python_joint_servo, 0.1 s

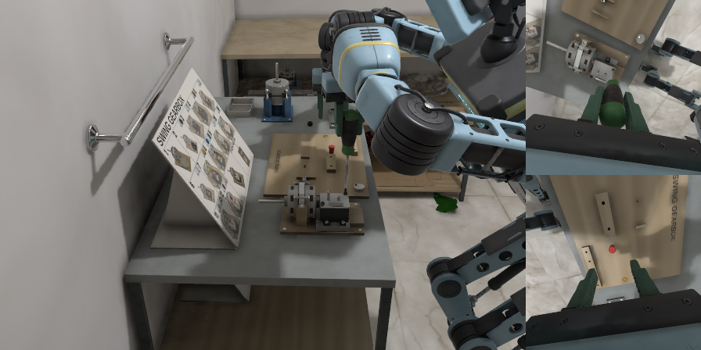R joints 130 59 -83 120 -82 98 -25, 448 -268 126, 1 0 -100, 100 -6 1, 53. L joints 140 18 -78 100 108 -104 2, 447 36 227, 0 1 -100, -99 -12 0, 31. Torso joints 290. Base. Camera 596 1053 721, 3 -86 -51, -100 -2 -3
right.servo_j([2.263, 1.032, -1.455, 2.102, -1.437, 1.712, -0.432])
right.gripper.move(0.053)
left.servo_j([2.440, 0.319, -1.369, 1.750, 1.880, -1.807, 0.037])
left.gripper.move(0.031)
torso.move(0.290)
base.move(0.000, 0.000, 0.000)

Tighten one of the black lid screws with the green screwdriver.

left.servo_j([2.392, 0.310, -1.318, 1.756, 1.846, -1.853, -0.457])
left.gripper.move(0.000)
